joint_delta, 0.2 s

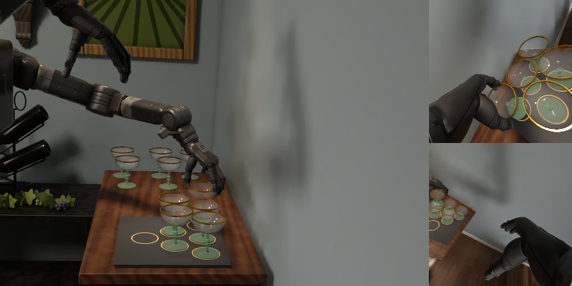R joints 119 68 -71 117 -88 101 -130, 373 -292 501, 0 0 -100, 100 0 0, 96, tips 15 -12 123, 21 106 124, 4 106 125, -13 107 122, -28 104 102. L joints 66 28 -70 72 59 -53 12, 619 119 129, 1 1 -100, -87 50 -1, 83, tips 15 0 125, 23 -99 126, 6 -98 126, -10 -43 56, -22 -41 51. Torso joints 330. Camera 559 -1388 641, 6 97 -24, 100 -4 6

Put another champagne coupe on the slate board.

L487497498490497516490485t499487501i499505501m500508500r500500500l501501501
